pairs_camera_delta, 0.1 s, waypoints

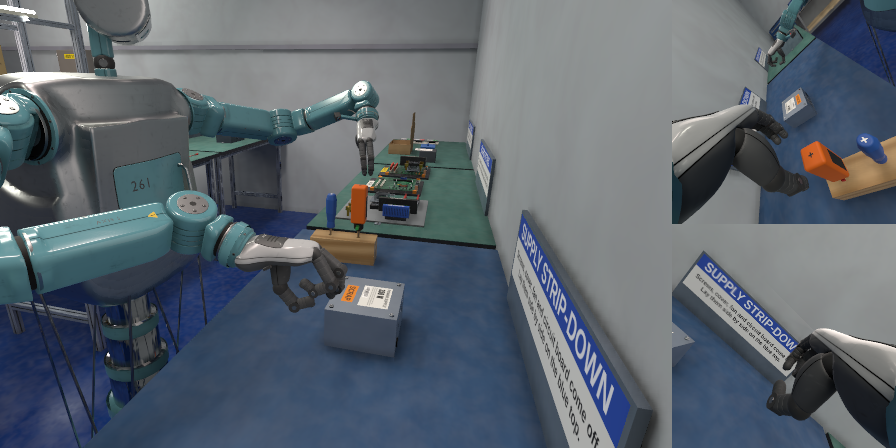R -17 116 579, 48 85 20, 85 -41 -32, 10, tips 17 29 106, 18 64 108, 6 43 75. L 82 -155 1121, 5 96 27, -2 -27 96, 64, tips 15 -7 125, 21 -87 125, 4 -86 125. Base. Camera 500, 2 -94 -33

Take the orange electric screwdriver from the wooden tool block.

R: position x=+0 y=-1 z=+0 rotation rx=-0.8 ry=-0.2 rz=+0.1 grip=-9 thumb thumb_x=+1 thumb_y=+9 thumb_z=-4 index index_x=+2 index_y=-10 index_z=-5 middle middle_x=+0 middle_y=+0 middle_z=-2 | L: position x=-5 y=+9 z=+6 rotation rx=+2.0 ry=+6.2 rz=+3.8 grip=+1 thumb thumb_x=+0 thumb_y=+0 thumb_z=+0 index index_x=+0 index_y=-1 index_z=+0 middle middle_x=+0 middle_y=+0 middle_z=+0 | base forward=+0 left=+0 turn_left=+0.0
